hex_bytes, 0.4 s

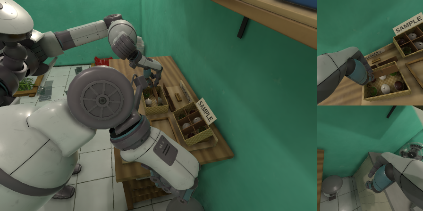R 41 375 155, 0 100 0, 89 0 -46, 4, tips 21 40 153, 24 76 154, 9 54 93. L 2 513 737, 9 100 4, -91 9 -41, 0, tips 22 -46 153, 25 -66 155, 8 -54 89. Base. Camera 649, 4 67 74, 100 -6 0

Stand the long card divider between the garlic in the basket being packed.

800800800800800800F678008008008008008008008008008118018837DB77E816FFF800800800800800800800800800800800800
